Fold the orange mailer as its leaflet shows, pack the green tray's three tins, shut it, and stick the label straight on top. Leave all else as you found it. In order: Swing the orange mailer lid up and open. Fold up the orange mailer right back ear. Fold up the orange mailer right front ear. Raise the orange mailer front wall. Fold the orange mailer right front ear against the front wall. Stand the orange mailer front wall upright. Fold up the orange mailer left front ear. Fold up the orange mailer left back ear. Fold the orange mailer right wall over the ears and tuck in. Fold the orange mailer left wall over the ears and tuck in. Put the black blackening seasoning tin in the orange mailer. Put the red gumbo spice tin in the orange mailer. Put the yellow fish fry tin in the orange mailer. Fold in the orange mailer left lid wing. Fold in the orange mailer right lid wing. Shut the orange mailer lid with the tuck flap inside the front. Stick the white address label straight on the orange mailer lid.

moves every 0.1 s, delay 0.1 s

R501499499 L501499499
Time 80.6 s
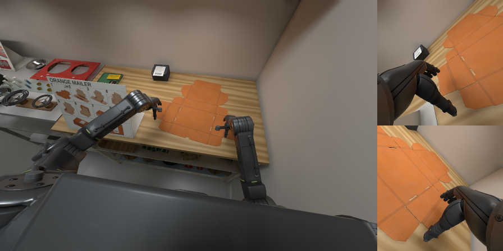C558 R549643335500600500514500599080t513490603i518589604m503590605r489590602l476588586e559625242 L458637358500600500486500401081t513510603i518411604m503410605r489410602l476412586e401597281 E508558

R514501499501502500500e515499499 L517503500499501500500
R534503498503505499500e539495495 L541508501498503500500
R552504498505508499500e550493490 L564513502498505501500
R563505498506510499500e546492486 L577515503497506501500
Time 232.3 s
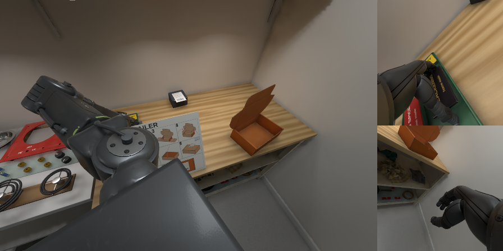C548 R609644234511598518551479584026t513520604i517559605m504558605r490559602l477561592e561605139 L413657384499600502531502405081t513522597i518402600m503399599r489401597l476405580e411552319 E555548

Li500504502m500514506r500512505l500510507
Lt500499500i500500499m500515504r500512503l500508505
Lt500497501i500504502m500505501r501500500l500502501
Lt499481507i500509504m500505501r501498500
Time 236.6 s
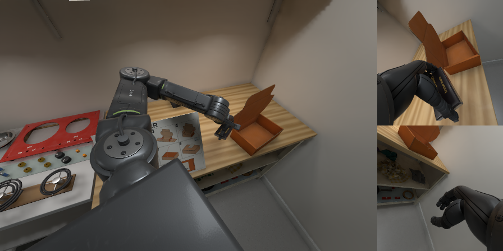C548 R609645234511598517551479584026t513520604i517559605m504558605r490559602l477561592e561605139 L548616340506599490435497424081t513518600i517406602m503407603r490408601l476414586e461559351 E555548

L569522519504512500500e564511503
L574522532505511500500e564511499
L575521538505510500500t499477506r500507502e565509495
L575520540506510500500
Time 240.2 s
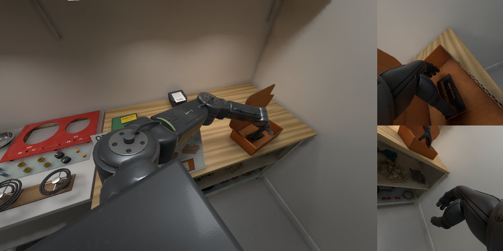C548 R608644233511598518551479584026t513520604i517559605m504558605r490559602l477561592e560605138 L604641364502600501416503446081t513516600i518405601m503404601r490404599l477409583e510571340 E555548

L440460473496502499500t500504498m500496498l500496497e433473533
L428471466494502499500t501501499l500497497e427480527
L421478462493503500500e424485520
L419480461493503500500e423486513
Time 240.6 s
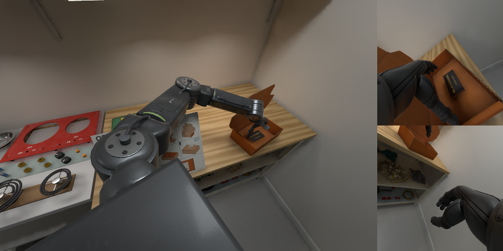C548 R608645233511598518551479584026t513520604i517559605m504558605r490559602l477561592e560605138 L586629356504600498415503447081t512522597i518400597m503398598r490398595l477403579e488564350 E555548

L419481460493503501500e424488506
L419482460492503501500e422486500
L419482459492503501500
L423482467493501501500
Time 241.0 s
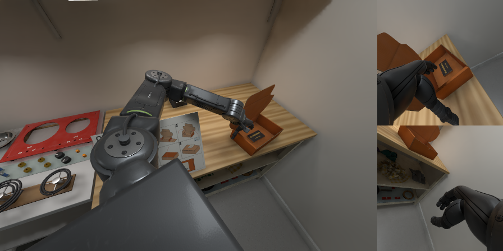C548 R608645233511598518551479584026t513520604i517559605m504558605r490559602l477561592e560605138 L561622344505600492413500450081t512522596i518400597m503398598r490398595l477403579e463560351 E555548

L430482478494499502500
L445483505496491504500
L463484535499480506500
L477485561502472509500
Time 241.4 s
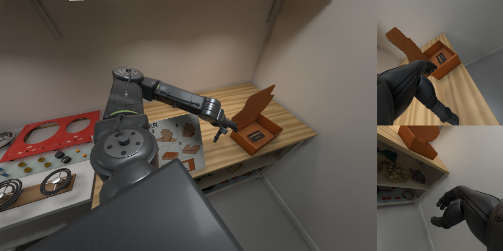C548 R609644234511598518551479584026t513520604i517559605m504558605r490559602l477561592e561605139 L540617339504599487416496446081t512522596i518400597m503398598r490398595l477403579e445557346 E555548

L486486577504467510500
L488490583505465510500
L487495584506465508500
L483508581507466504500
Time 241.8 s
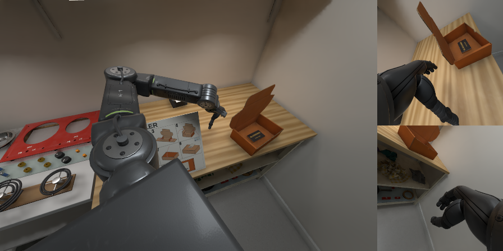C548 R609645234511598517551480584026t513520604i517559605m504558605r490559602l477561592e561605138 L535613363497599490440491420081t512522596i518400597m503398598r490398595l477403578e447556347 E555548

L478522577508467498500e510503504
L474535575509468495500
L472542573509469493500
L469544569510470492500
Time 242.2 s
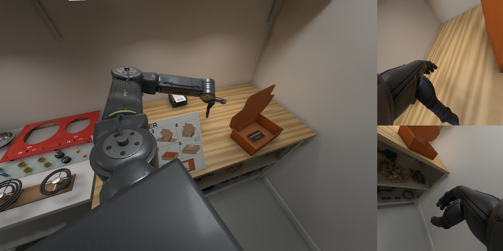C548 R609644233511598518551479584026t513520604i517559605m504558605r490559602l477561592e561605138 L527622391502600498477498403081t512522596i518399597m503398598r490398595l477402578e450558348 E555548

L465544564510472492500
L453537550512479492500
L437529532514488493500
L423521516515497495500
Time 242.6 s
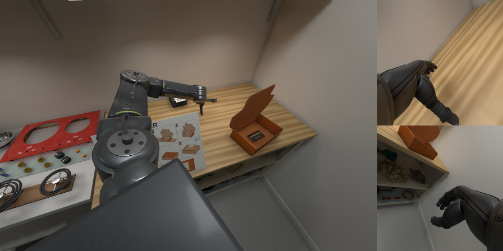C548 R608645233511598517551480584026t513520604i517559605m504558605r490559602l477561592e560605138 L514635409510599510502510401081t512522596i518399597m503398598r490398595l477402578e449561347 E555548

L414516505515502496500
L410513500515504496500
L410513498515505496500
L410512497515505496500
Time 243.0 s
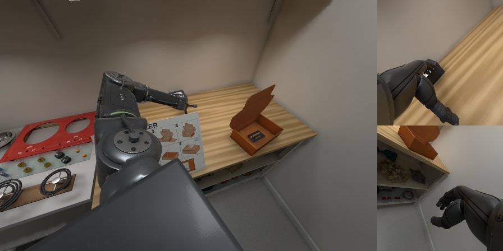C548 R609644233511598518551479584026t513520604i517559605m504558605r490559602l477561592e561605138 L490639412514596525501525403081t512522596i518399597m503398598r490398595l477402578e435558341 E555548

L411512495514505497500
Re500500500 L414510485508501498500e473488480
L417507474500494499500
L421504463493487500500
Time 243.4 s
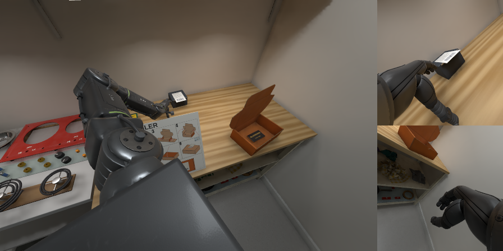C548 R609645233511598517551479584026t513520604i517559605m504558605r490559602l477561592e561605138 L462643410518591537499538408081t512522596i518399597m503398598r490398595l477402578e425553334 E555548

L423502457488483501500
L425501454486481502500
L426500453486480503500
L426500452486480503500
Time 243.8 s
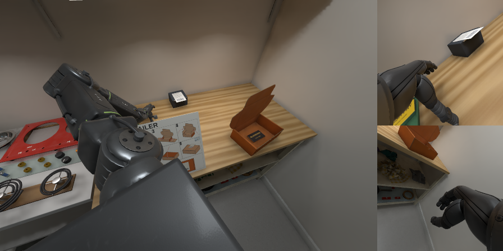C548 R609645234511598518551479584026t513520604i517559605m504558605r490559602l477561592e561605139 L437644397511595529515527405081t512522596i518399597m503398598r490398595l477402578e417545326 E555548

L425500452485480503500e484477475
L425500452485480503500e486480476
L426500453485480503500e487484477
L435506458487482502500
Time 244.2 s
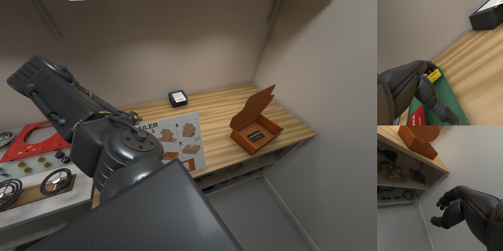C548 R609644234511598518551479584026t513520604i517559605m504558605r490559602l477561592e561605139 L413645381503599515536513407081t512522596i518399597m503398598r490398595l477402578e412539318 E555548

L448515466489486502500
L465517477493491501500
L481513488496495501500
hold
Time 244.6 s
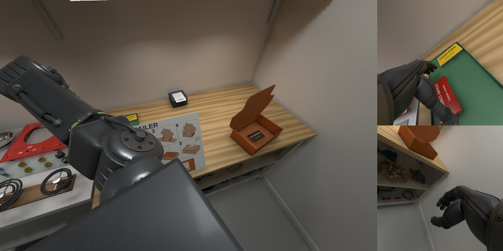C548 R609645234511598518551479584026t513520604i517559605m504558605r490559602l477561592e561605139 L396649371500600504549503413081t512522596i518399597m503398598r490398595l477402578e410540316 E555548

hold
hold
hold
L501506499499500501500
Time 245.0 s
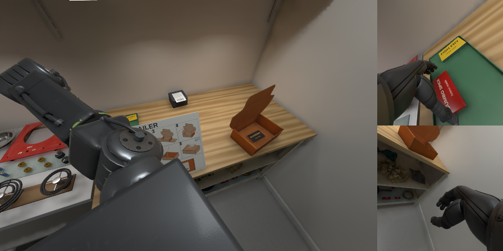C548 R609645234511598517551479584026t513520604i517559605m504558605r490559602l477561592e561605139 L395650370500600503550503414081t512522596i518399597m503398598r490398595l477402578e411540316 E555548

L501513498499500502500
L501519498
L501519498
L501513499
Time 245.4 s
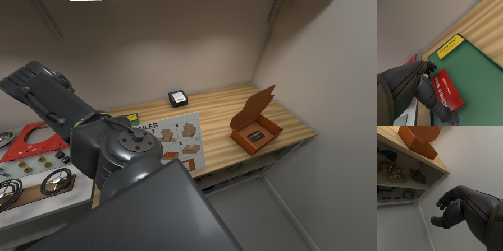C548 R609645234511598517551479584026t513520604i517559605m504558605r490559602l477561592e561605139 L395655369498600502550503414081t512522596i518399597m503398598r490398595l477402578e411544318 E555548

L501507499
hold
hold
hold
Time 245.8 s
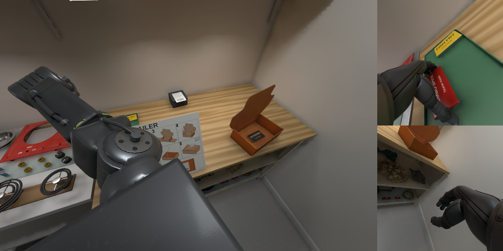C548 R609645234511598518551479584026t513520604i517559605m504558605r490559602l477561592e561605139 L395657370498600502550503414081t512522596i518399597m503398598r490398595l477402578e411546319 E555548

Lt501498501i500503502m500503502r500502502l500503502
Lt500492505i500509505m500509505r500508505l500508506
Lt500488507i500512507m500512507r500512507l500510508
Li500512506m500514506r500513505l499508505
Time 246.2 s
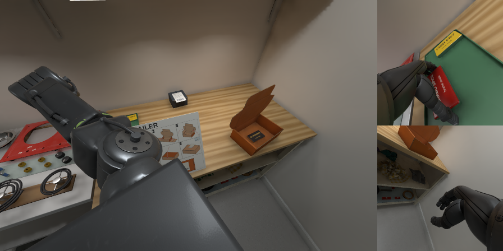C548 R609645234511598518551479584026t513520604i517559605m504558605r490559602l477561592e561605139 L395657370498600502550503414081t512521598i518405601m503401601r490405600l477411585e411546319 E555548

Lt500499500i500499499m500515504r500512503
Lt500492503i500507503m500504500r500499500l500501500
Lt499477508i500510504m500505501r500503501l500499500
Lt499468509i500514505m500507502r500504501
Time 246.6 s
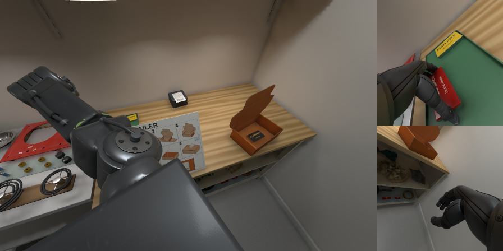C548 R609645234511598518551479584026t513520604i517559605m504558605r490559602l477561592e561605139 L395656370498600503550504414081t513520599i518405602m503405602r489408601l476414587e411546319 E555548

Lt499466508i500517505m500508502r501502501
Lt500471507i500516505m500505501
Lt500475507i500515505m500504501
Lr500506502
Lt500475506i499516505m500505501
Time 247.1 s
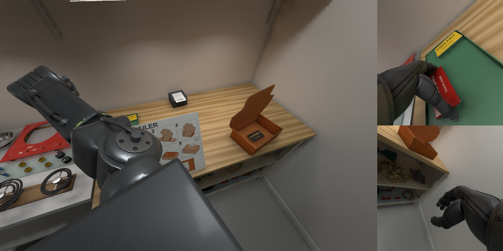C548 R609645234511598518551479584026t513520604i517559605m504558605r490559602l477561592e561605139 L395656370498600502550503414081t512518600i518405602m503406602r490407601l477414587e411546319 E555548

hold
L500501501
L501485501
L505468504500501499500t500473506i499517505
L519461514504504499500t500472506i499518505m500504501r500506502
L536466526508509499500
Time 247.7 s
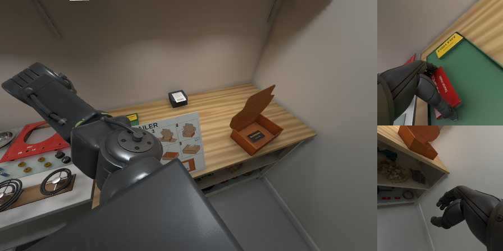C548 R609644233511598517551479584026t513520604i517559605m504558605r490559602l477561592e561605138 L396651370498600502550503413081t513517601i518405602m503407603r489407601l477414587e412539317 E555548

L555478539513513498500
L566488549515515498500
L573495555517516497500
L576498557517517497500t499473506i500519506m501505501r501507502
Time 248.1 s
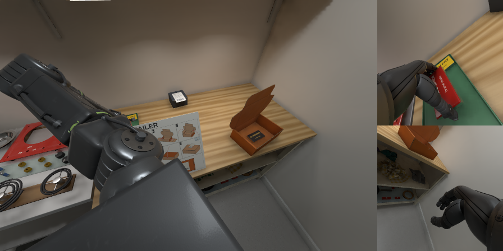C548 R609645234511598518551479584026t513520604i517559605m504558605r490559602l477561592e561605139 L413644383501599515538513408081t513516601i517405601m503407603r489407601l477414587e412541319 E555548

L577498558518517497500
L579498556518517497500
L580496551516515497500
L583493543512513497500
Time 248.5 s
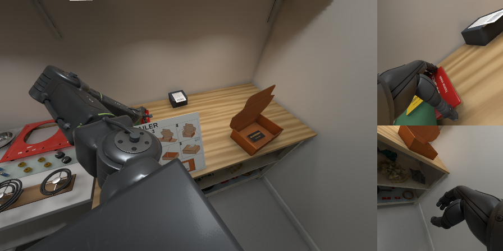C548 R609645234511598517551479584026t513520604i517559605m504558605r490559602l477561592e561605139 L437644402508594532521530407081t513517601i518405602m503407603r490407601l477414587e419551328 E555548

L587489528503506498500
L591485512494500500500
L594482498487495501500
L596481490484494501500
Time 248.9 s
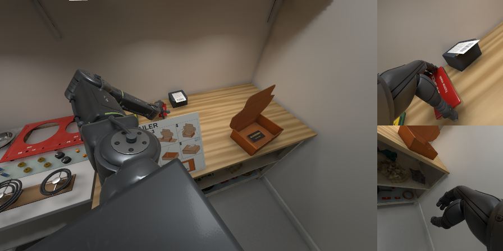C548 R609645233511598517551480584026t513520604i517559605m504558605r490559602l477561592e561605138 L465641411512593534516532407081t513517600i518405602m504407603r490407601l477414587e428555336 E555548

L597481486482493501500
L597481485482493502500
L595480484481493502500
L591478480482496502500
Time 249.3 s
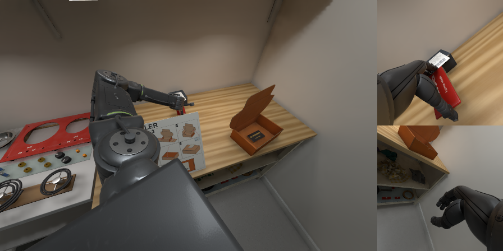C548 R609645233511598517551480584026t513520604i517559605m504558605r490559602l477561592e561605139 L496635408508598517524515404081t513517600i518405602m504407603r490407601l477414587e443559345 E555548

L580471467484511504500
L567464452488528506500e521491508
L553458438490543507500t499474506m500504501
L544456429492551506500
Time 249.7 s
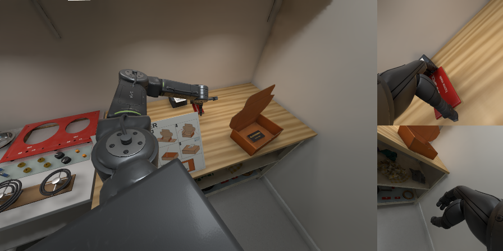C548 R608645233511598517551480584026t513520604i517559605m504558605r490559602l477561592e560605138 L521626396504600499510499401081t513517600i518405602m504407603r490407601l477414587e452558348 E555548

L535461420494550503500
L530468415496546500500
L526475410496542497500
L523478408496540496500
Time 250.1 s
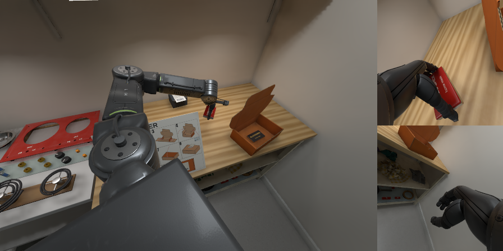C548 R609645233511598517551479584026t513520604i517559605m504558605r490559602l477561592e561605138 L533614371498600493458493409081t513517600i518405602m503407603r490407601l477414587e449555348 E555548

L523481408496540495500
L525484415497538495500e511497504
L536495440498529496500e529499509
L549506470500520496500e546500512
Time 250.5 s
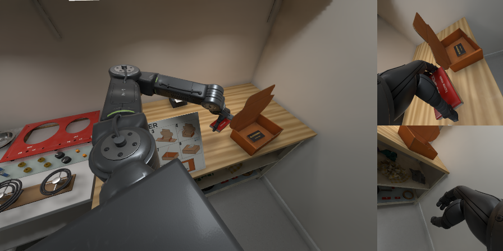C548 R609645234511598517551479584026t513520604i517559605m504558605r490559602l477561592e561605139 L541609343498600491424493436081t513517600i518405602m503407603r490407601l477414587e452555349 E555548

L563520501501511497500i499520505
L572528522503505498500
L577533534504501498500
L579534539505500498500
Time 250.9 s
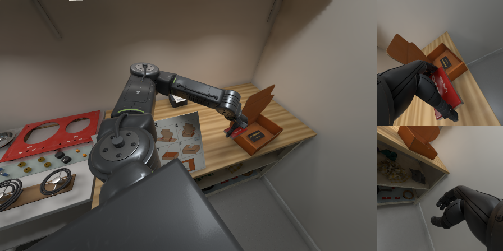C548 R609644233511598517551480584026t513520604i517559605m504558605r490559602l477561592e561605138 L561614343499600492416495446081t512517600i518406602m503407603r490408601l477414587e472557352 E555548

L580535541505500497500e576517491
L580535542506499497500
L580535542506499497500
L575534540506499497500
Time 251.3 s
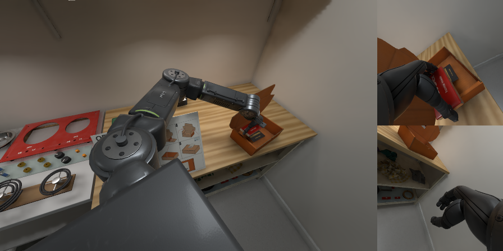C548 R608644233511598517551479584026t513520604i517559605m504558605r490559602l477561592e560605138 L587625356500600496416498446081t512517600i518406602m503407603r490408601l477414587e497563348 E555548

L554524529
hold
L509505507503499498500
L500501504
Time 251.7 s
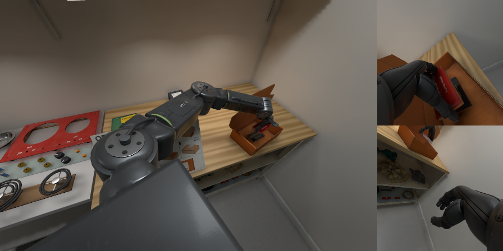C548 R608645233511598517551480584026t513520604i517559605m504558605r490559602l477561592e559605138 L604633364501600499416500446081t512517600i518406602m503407603r490408601l477414587e511568340 E555548

hold
L499500501
Lt500475506i499519505r501507502
hold
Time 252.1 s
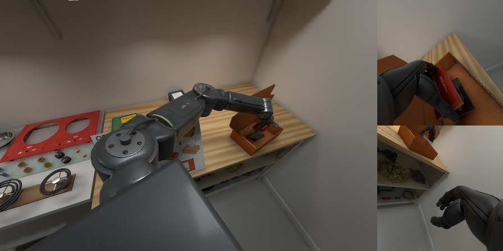C548 R608644233511598518551479584026t513520604i517559605m504558605r490559602l477561592e560605138 L604633365502600501416502446081t512518600i518406602m503407603r490408601l477414587e512568340 E555548

hold
hold
L498499500
L498499500
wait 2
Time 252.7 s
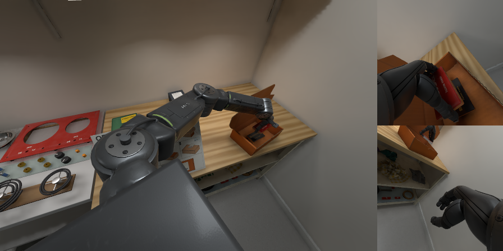C548 R608644233511598518551479584026t513520604i517559605m504558605r490559602l477561592e560605138 L604633365502600501416502446081t513518600i518407602m503407603r490408601l477414587e512568340 E555548

L499516500
L499534499
L499546499e514524484
L500546499e516524481
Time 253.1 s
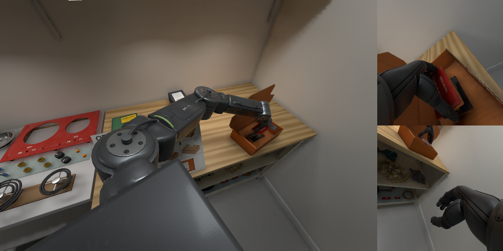C548 R608644233511598518551479584026t513520604i517559605m504558605r490559602l477561592e560605138 L604641366502600501416502446081t513518600i518407602m503407603r490408601l477414587e514573338 E555548

L500537499
L499527498501500499500
L498516499
hold
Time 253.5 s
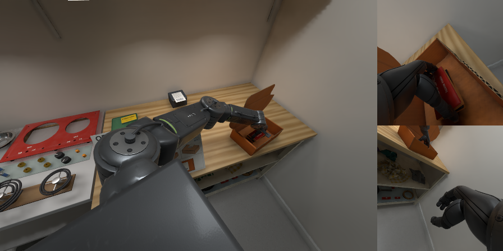C548 R608645233511598518551479584026t513520604i517559605m504558605r490559602l477561592e560605138 L604652365502600501416503446081t513518600i518407602m503407603r490408601l477414587e517578333 E555548

hold
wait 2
Lt500488504i500509503m500502500r500503501
Lt500499500i500501500m500500501r500500501
Lt500501499i500499499m500499499r500499499l500499500
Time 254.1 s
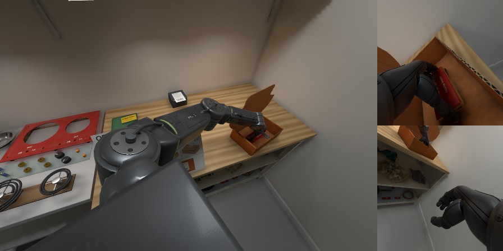C548 R608645233511598518551479584026t513520604i517559605m504558605r490559602l477561592e560605138 L604653366503600502416503446081t513518600i518405602m503407603r490407601l477414587e518579333 E555548

Lt500502499i500499499m500498499r500499499l500498499
Lt499502498i500499499m500498498r500498498
Lt499502498i500498499m500497498r500497498l500497498
L498499499t502506495i500493495m500493495r500492494l500492494
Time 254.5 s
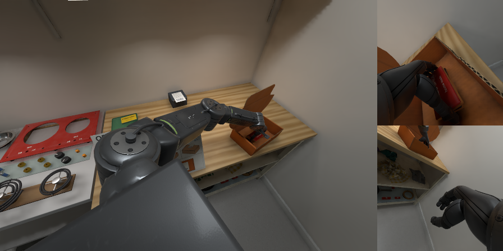C548 R608645233511598518551479584026t513520604i517559605m504558605r490559602l477561592e560605138 L604653365502600502416503446081t513521598i518404600m503404601r490405600l477412586e517579333 E555548

Lt500503497i500495496m500495497r500493495l500489491
Lt500501499i500497498m500496498
Lt499498501
L499488499l499497497
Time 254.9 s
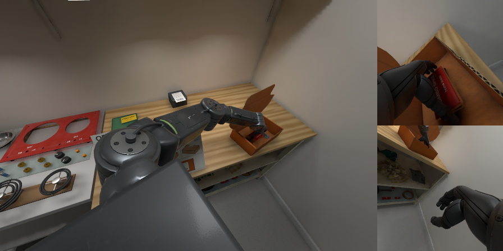C548 R608645233511598518551479584026t513520604i517559605m504558605r490559602l477561592e560605138 L604653365502600502416503446081t513524596i518398597m503399598r490398595l477404580e517579333 E555548

L499469499
L494451497
L487441494
L472444486499500501500e462463531
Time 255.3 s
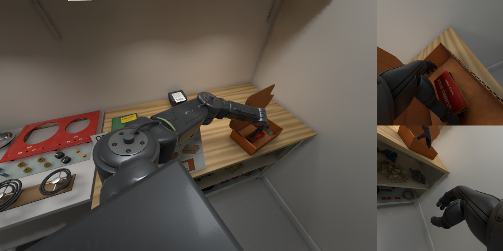C548 R608645233511598518551479584026t513520604i517559605m504558605r490559602l477561592e560605138 L603641365503600502416503446081t513523596i518399597m503399598r490398595l477404580e512572339 E555548

L454455478499499502500
L438468470498498502500
L428477465498498502500
L423481463497498502500
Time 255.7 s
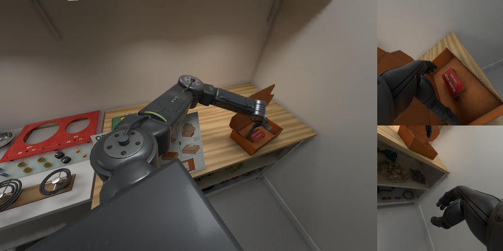C548 R608644233511598518551479584026t513520604i517559605m504558605r490559602l477561592e560605138 L587629357501600502417502444081t513523596i518399597m503399598r490398595l477404580e494563349 E555548

L422482462497498503500
L422483462497498503500e434487507
L422483462497498503500
L424483468497497503500
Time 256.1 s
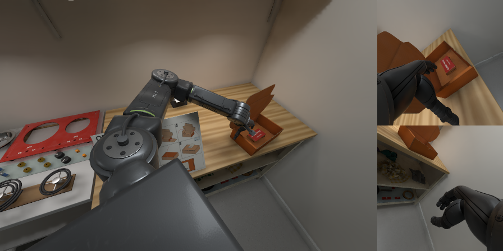C548 R608645233511598518551479584026t513520604i517559605m504558605r490559602l477561592e560605138 L563623345500600500418500442081t513523596i518399597m503399598r490398595l477404579e472560352 E555548

L429482478497494503500
L438481500497489503500
L450479528497481502500
L459478552497475501500
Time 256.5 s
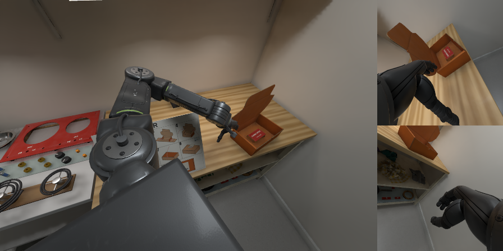C548 R609645234511598518551479584026t513520604i517559605m504558605r490559602l477561592e561605139 L542618343498600497425496434081t513523596i518399597m503399598r490398595l477403579e454557349 E555548

L465477567497471501500
L466479573498469500500
L465485573498468500500
L461497570499466500500
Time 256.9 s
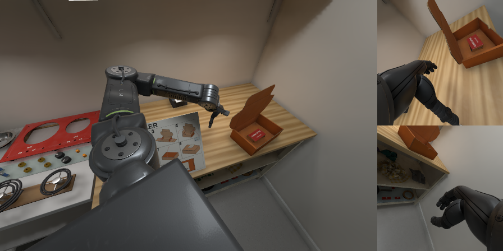C548 R609645233511598518551479584026t513520604i517559605m504558605r490559602l477561592e561605138 L531611365500600493450494413081t513523596i518399597m503399598r490398595l477403579e444555346 E555548

L455512565500463500500
L450525561501460500500
L447533557502459500500
L443536551503464499500
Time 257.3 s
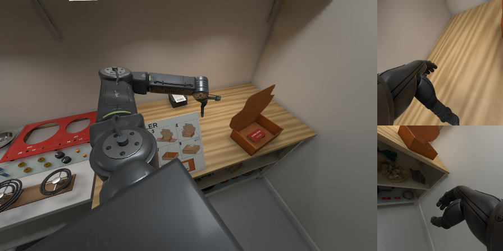C548 R609645233511598518551479584026t513520604i517559605m504558605r490559602l477561592e561605138 L517617385503600492490493401081t513523596i518399597m503399598r490398595l477403579e441556345 E555548

L437536541505473499500
L430533528507485498500
L424531515509497497500e458495475
Re502502500 L419529505510506497500e452493468
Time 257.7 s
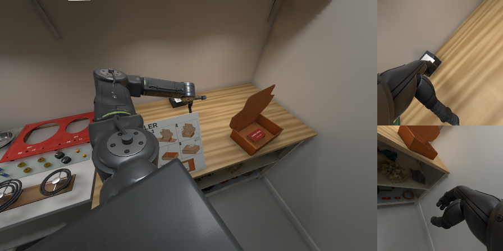C548 R609645233511598517551480584026t513520604i517559605m504558605r490559602l477561592e560605138 L496628397507600499512499401081t513523596i518399597m503399598r490398595l477403579e433555340 E555548

L417528500511510497500e452491465
Re501499500 L417528499511512497500e458492464
L417528499511512497500
L417525499508508498500
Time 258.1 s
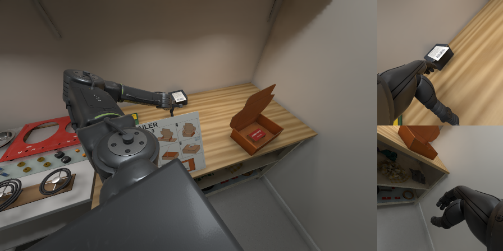C548 R609644234511598518551479584026t513520604i517559605m504558605r490559602l477561592e561605138 L470637399511599511501511401081t513523596i518399597m503399598r490398595l477403579e420552329 E555548

L417519499504500499500
L416512501499492501500
L415505504496485503500
L415501507495481504500
